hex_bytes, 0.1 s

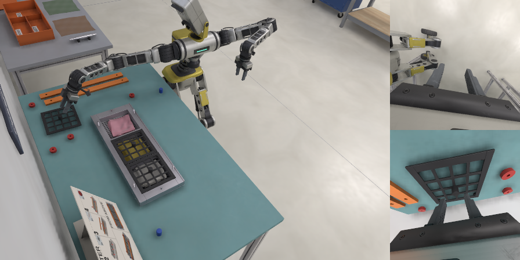R -610 1187 1212, -45 84 -30, 54 0 -84, 43. L 396 1125 1548, 0 100 0, 55 0 -84, 50. Base. Camera 1267, 7 73 68, 100 -9 0

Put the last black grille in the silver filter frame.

7F58048668008008009C98008008008008008008BF800800800
